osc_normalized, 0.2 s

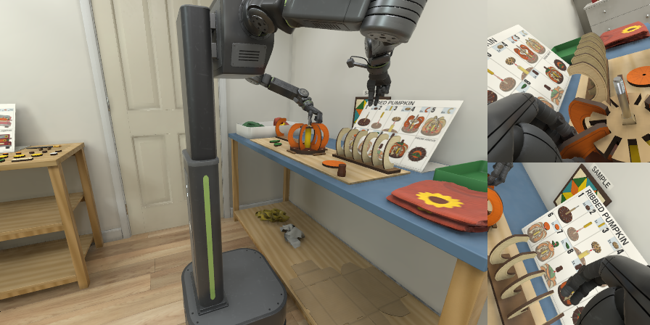R 487 -212 1062, 0 0 -100, 86 52 0, 44, tips 13 11 104, 20 68 105, 5 68 106, -9 34 55, -18 33 50. L 535 169 936, -22 -26 -94, -50 85 -12, 6, tips 12 -29 104, 19 -48 106, 5 -47 105, -8 -36 47, -18 -35 43. Base. Camera -237 -845 1088, 33 90 -28, 94 -35 -1

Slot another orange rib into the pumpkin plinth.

[0.000, 0.000, 0.000, 0.000, 0.000, 0.000, -0.10, 0.000, 0.000, 0.000, 0.000, 0.000, 0.000, 0.000, 0.000, 0.000, 0.000, 0.000, 0.000, 0.000, 0.000, 0.000, 0.002, 0.002, 0.003, 0.000, 0.000, 0.000, 0.51, 0.000, 0.018, -0.001, 0.000, -0.025, -0.002, 0.006, -0.030, -0.002, 0.000, 0.005, 0.023, -0.002, 0.004, 0.016, 0.000, 0.000, 0.000]
